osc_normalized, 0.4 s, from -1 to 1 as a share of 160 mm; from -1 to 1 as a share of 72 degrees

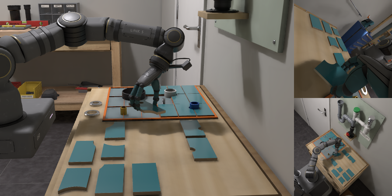R 480 49 79, -4 -1 -100, -84 -54 4, 51, tips 13 8 105, 18 71 105, 4 72 105. Base. Camera 432 -878 406, 5 95 -31, 100 -6 0

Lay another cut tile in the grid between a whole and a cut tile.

[0.125, 0.340, 0.002, -0.016, 0.021, 0.502, 0.11, 0.000, 0.000, 0.000, 0.000, 0.000, 0.000, 0.000, 0.000, 0.000, 0.000, 0.000, 0.000]
